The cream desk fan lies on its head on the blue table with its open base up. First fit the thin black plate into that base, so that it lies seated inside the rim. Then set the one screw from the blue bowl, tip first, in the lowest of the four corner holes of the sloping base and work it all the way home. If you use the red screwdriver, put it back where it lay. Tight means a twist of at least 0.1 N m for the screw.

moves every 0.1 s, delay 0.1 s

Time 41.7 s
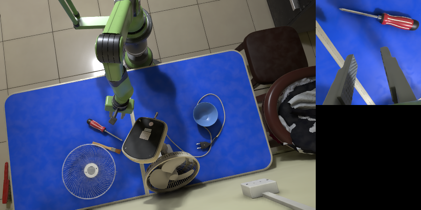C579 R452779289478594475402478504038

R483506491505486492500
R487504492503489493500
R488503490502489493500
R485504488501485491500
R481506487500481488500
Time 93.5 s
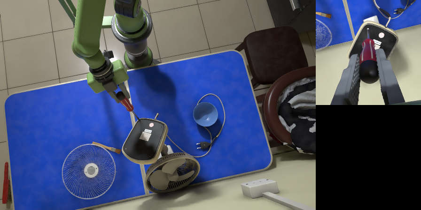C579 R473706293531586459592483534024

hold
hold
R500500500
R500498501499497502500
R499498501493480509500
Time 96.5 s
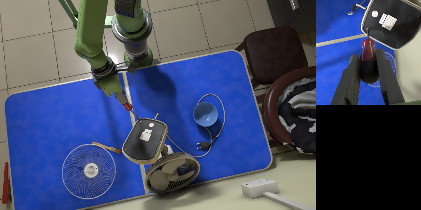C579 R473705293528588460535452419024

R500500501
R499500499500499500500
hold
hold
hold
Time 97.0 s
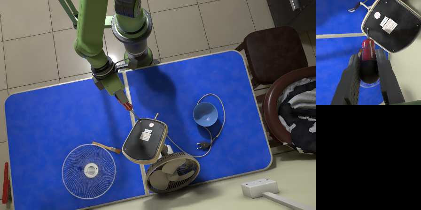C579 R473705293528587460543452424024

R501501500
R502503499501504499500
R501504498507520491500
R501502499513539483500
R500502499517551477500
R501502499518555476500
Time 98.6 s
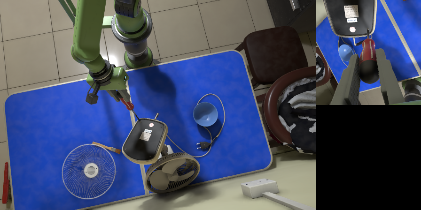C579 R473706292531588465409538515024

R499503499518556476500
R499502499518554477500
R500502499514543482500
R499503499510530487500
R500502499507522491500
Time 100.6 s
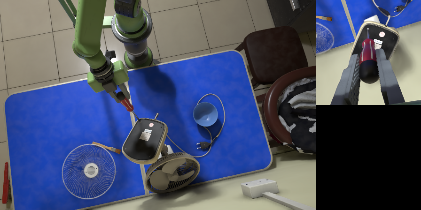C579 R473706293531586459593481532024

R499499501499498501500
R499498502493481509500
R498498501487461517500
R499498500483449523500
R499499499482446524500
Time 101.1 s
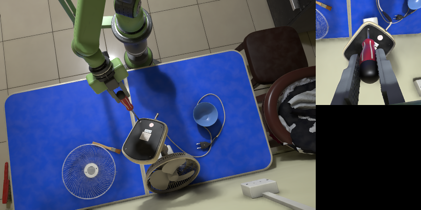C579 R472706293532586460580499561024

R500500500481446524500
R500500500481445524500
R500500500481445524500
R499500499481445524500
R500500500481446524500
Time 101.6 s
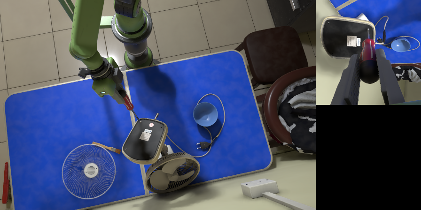C579 R472706293533586462496541591024

R500499499481446524500
R500499499481446524500
R500499498482445524500
R501499499482446524500
R500499500481445524500
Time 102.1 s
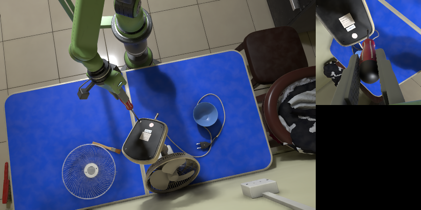C579 R472706292532588465416544533024

R500500501480445524500
R501500501481446524500
R503500501481446525500
R502500501481445525500
R500500501481445524500
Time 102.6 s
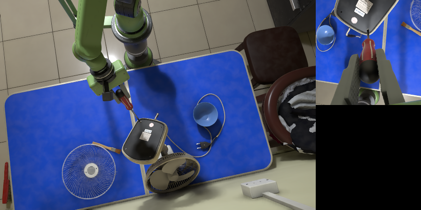C579 R473706293528589464418503443024

R500499500482445524500
R499499499482445524500
R499500500481445524500
R500500501481445524500
R501500502482449523500
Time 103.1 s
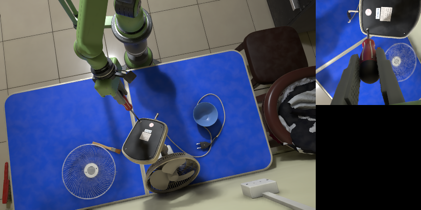C579 R473706293528588461500460408024

R500501501488466515500
R500500499495484507500
hold
R500499499
hold
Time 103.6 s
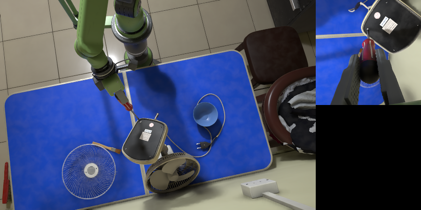C579 R473706293528588460542452423024

R500501500
R500503499
R501504499503511495500
R501503498510530487500
R501502498516546480500
R501502498518553477500
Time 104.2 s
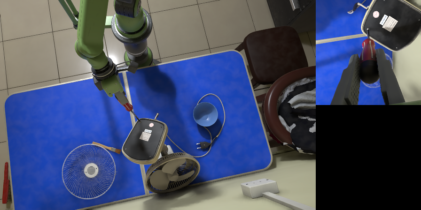C579 R473706293528588461526454415024

R501502499518555476500
R501502499518556476500
R500502499516549478500
R500502498512536484500
R500502498508525489500
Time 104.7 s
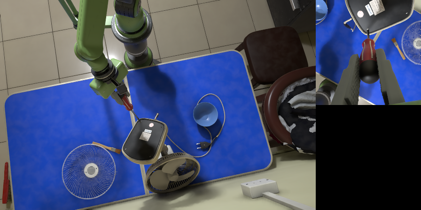C579 R473706293528589464439487422024

R501502499506520492500
R501502498506520492500
R500502498506519492500
R499502499508526488500
R500503499512539483500
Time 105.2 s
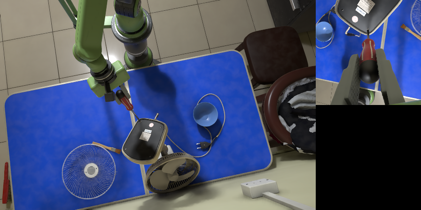C579 R473706292529589465415507448024

R501502498517551479500
R500501498519555477500
R500502499516549479500
R500502499511536485500
R501502499508526490500
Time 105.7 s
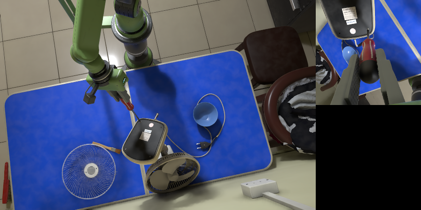C579 R473706292532588465411541521024

R500502499506520492500
R499502498506519492500
R499502498506519492500
R500502498509527489500
R501502499513540484500
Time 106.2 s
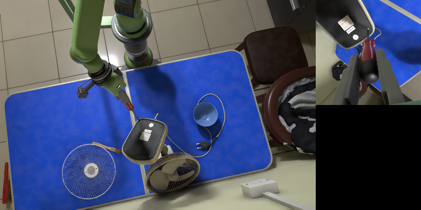C579 R473706292533588465432548555024

R500503500516550479500
R499503499518554477500
R499503499519555476500
R500503500519556476500
R501502500519556477500
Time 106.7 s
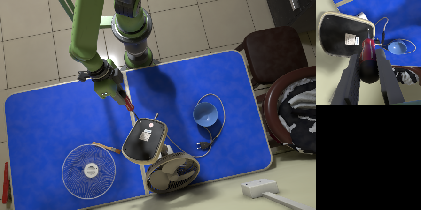C579 R473707292534586462506538592024

R500503500519556476500
R501502499520556476500
R501503500519556476500
R501502500515545481500
R501502499509526489500
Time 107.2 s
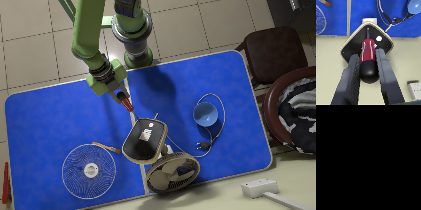C579 R473707293532586460585493552024

hold
hold
hold
R500500500
R498499501499497501500
R499498501493480509500
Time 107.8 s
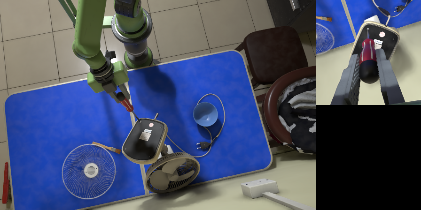C579 R473707293531586459593481531024

R498499502486461517500
R499499501482449523500
R499499501481446524500
R500499498482446524500
R500499499482446524500
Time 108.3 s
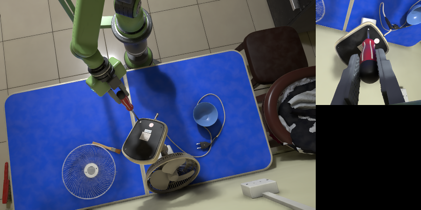C579 R472706293533586460559514579024

R500500500481446524500
R500499500481446524500
R500499499481445524500
R500500499481445524500
R501500500481446524500
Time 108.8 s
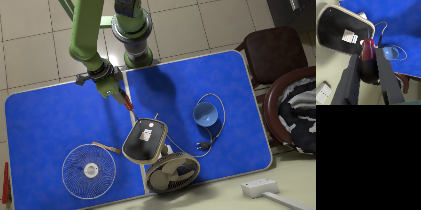C579 R472706293533587463467547582024

R500500500481445524500
R500499500481445524500
R500500501481446524500
R501500500481446524500
R501500500481446524500
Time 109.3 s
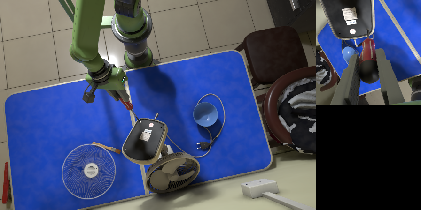C579 R472706293531588464406535505024

R501499499482445524500
R501499500482446524500
R500500501481446524500
R501500501481446524500
R500500501481445524500
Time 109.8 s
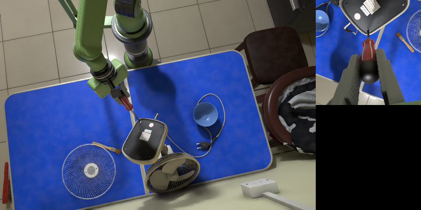C579 R473706293528589463436489424024

R500499499482445524500
R499500501481445524500
R500500501482448523500
R500501501488466515500
R499500499495484507500
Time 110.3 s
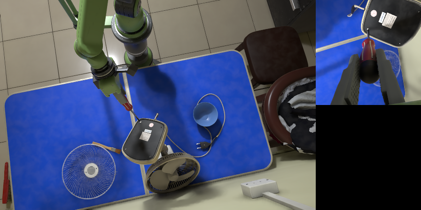C579 R473706293528588460528453416024

hold
hold
hold
R501501499
R502503498501503499500
R503504499506520492500
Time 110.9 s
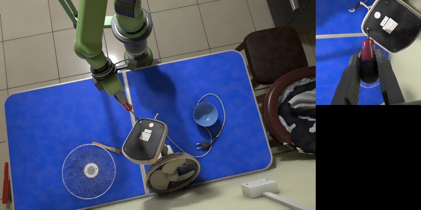C579 R473706293528587460542452423024

R502503499513539483500
R501502499517551477500
R500502498519555475500
R501502499518555476500
R502501498518554477500
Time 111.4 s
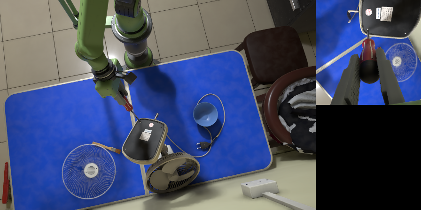C579 R473707292528588462480467408024

R501502499514543481500
R501501498510530487500
R500502499506522490500
R501502498506519492500
R500503499505519491500
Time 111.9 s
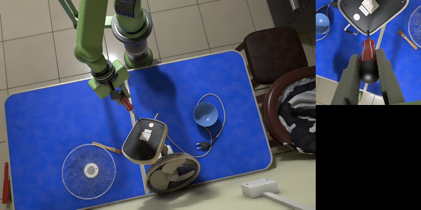C579 R473707292528589464424499436024

R501501497507521491500
R501502499510533486500
R500502498515545480500
R500502498517553477500
R500502497518553477500
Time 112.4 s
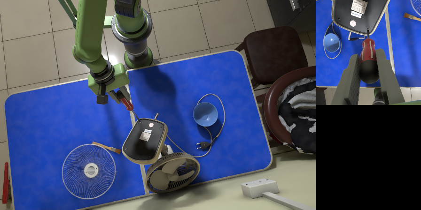C579 R473707292530589465405523477024

R500502498514543482500
R500502499509531487500
R501502500506523491500
R500502499506520492500
R500502498506519492500
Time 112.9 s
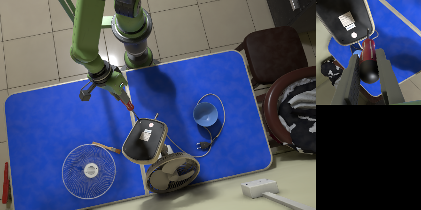C579 R473707292532588465421546542024

R499502498507521491500
R500503500510533486500
R500502499515546481500
R501502499518554478500
R500503500518554477500
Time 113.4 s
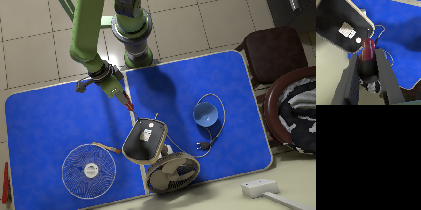C579 R473707292534587463459548577024

R500503499514542482500
R500503499510530487500
R500502499508522491500
R500503500506520492500
R500503500506519492500
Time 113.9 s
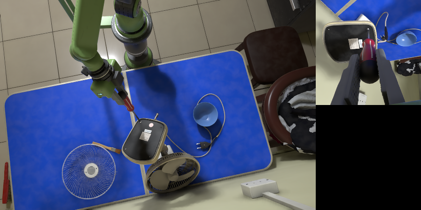C579 R473707292534586462526531592024

R501502500507521492500
R501502498512532487500
R501502499516545481500
R501502499518553477500
R502502500517552478500
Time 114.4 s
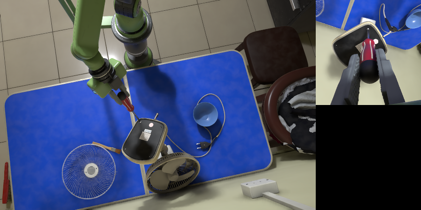C579 R473707292533586460568508573024

R500503500512536484500
R500502499506517492500
hold
hold
hold
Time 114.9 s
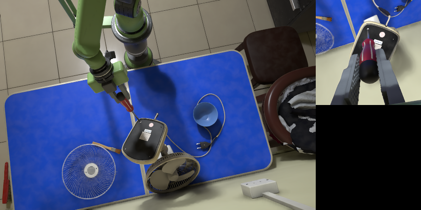C579 R473707292531586459593481532024

R500500500
R500498500499497502500
R499498501493481509500
R498498502486461517500
R498499501482449522500
R500500501481446524500
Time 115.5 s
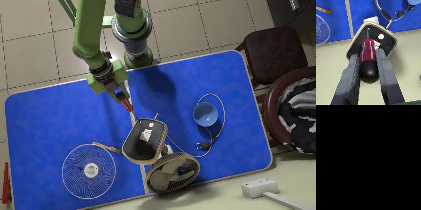C579 R473706293532586459585494553024

R501500500481446525500
R500499500481445525500
R499499498482446524500
R500499499482446524500
R500500499481445524500
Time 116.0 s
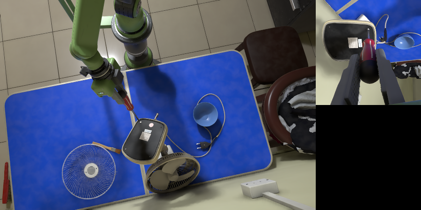C579 R472706293533586462506538592024

R500499500481445524500
R500500500481446524500
R501500500481446524500
R501500500481446524500
R500499499482445524500
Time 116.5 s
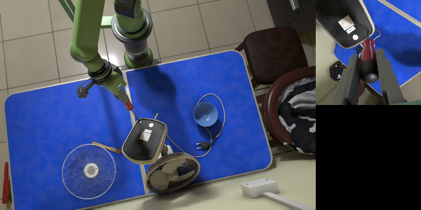C579 R473706292532588464421546541024

R500499499482445524500
R500500500481445524500
R501500501481446524500
R501500501481446524500
R501500501481446524500
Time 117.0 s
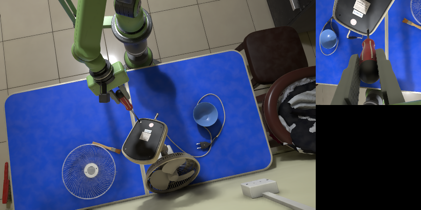C579 R473706292529589464414508450024

R500500501481445524500
R500500500481445524500
R500499499482445524500
R500500500482446524500
R500500502482449523500
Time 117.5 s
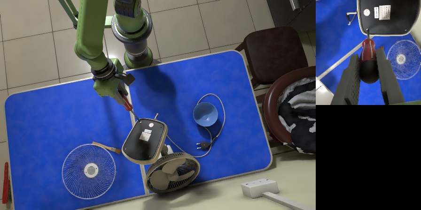C579 R473706293528588462490463408024

R500500501488466515500
R500499500495485507500
R500499499499496502500
R500500500
hold
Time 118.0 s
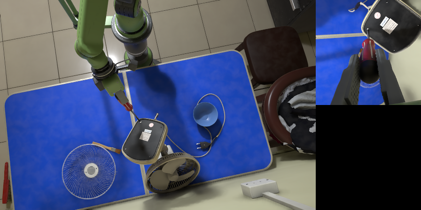C579 R473706293528588460542452423024

hold
R500502499
R500504498501503498500
R501504498507520491500
R501503499513539483500
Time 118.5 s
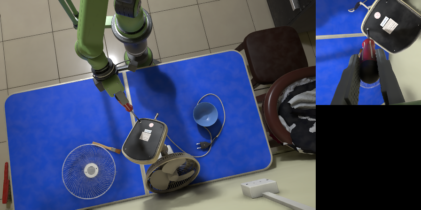C579 R473707292528587460539452422024

R502502499517552478500
R501502498519555476500
R500502498519556475500
R500502498518554476500
R501502498514543482500
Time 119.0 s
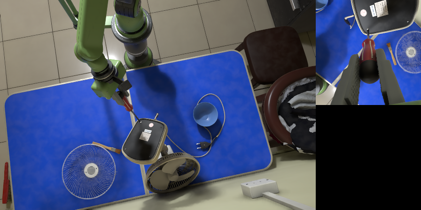C579 R473707292528589463453480414024

R502502498510530488500
R501503499506522491500
R501503499505519492500
R501502498506519492500
R501502498506519492500
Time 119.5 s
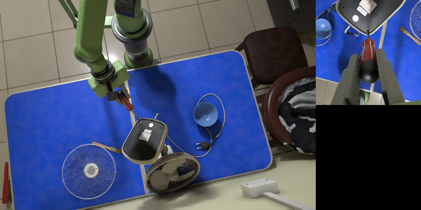C579 R473707292529589464418503443024

R500502498506519492500
R500503499505520491500
R499503498506520491500
R500502498506519492500
R500502498506519492500
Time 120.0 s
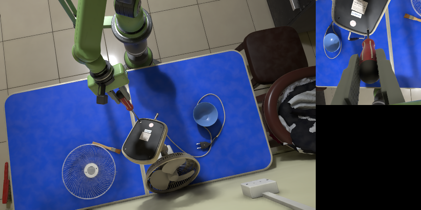C579 R473707292530589465407520471024

R502502499506522492500
R501502499510533487500
R500502498515545481500
R500503499517553477500
R500503498518554477500
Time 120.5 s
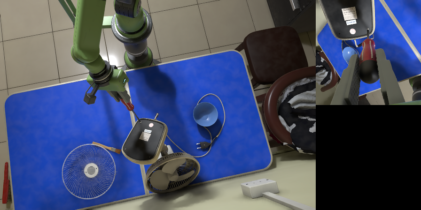C579 R473707292532588465412541524024

R500503499514543482500
R500503498510531487500
R499503498507522491500
R500503499506520492500
R500503498506519493500
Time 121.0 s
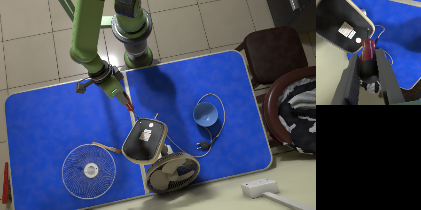C579 R473707292534587464452549573024

R501503499507522492500
R501503498511532487500
R501503500515546481500
R500503500518554477500
R500503500518554477500
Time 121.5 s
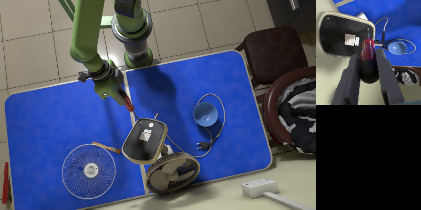C579 R473707292534586462506538592024

R500503499515543482500
R500500500496488505500
hold
hold
hold
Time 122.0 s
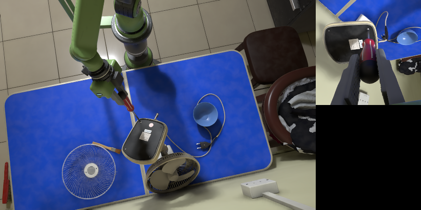C579 R473707292534586462523532592024

hold
R501501500500502500500
R501502499501503499500
R501503499502507497500
R501502498504510496500
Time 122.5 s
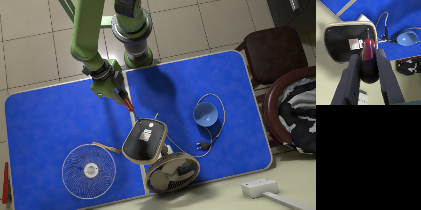C579 R473707292534586462525531592024

R501503499504513495500
R500503498505513494500
R501502499505514494500
R501503499505514494500
R501503500504514494500
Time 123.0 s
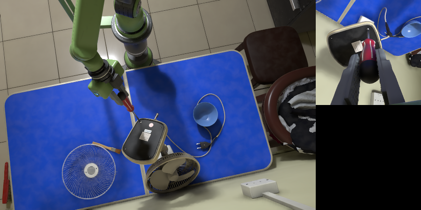C579 R473707292534586461545521587024

R501503500504514494500
R500503499504511495500
R501502499503508497500
R501500501499499501500
R501500501
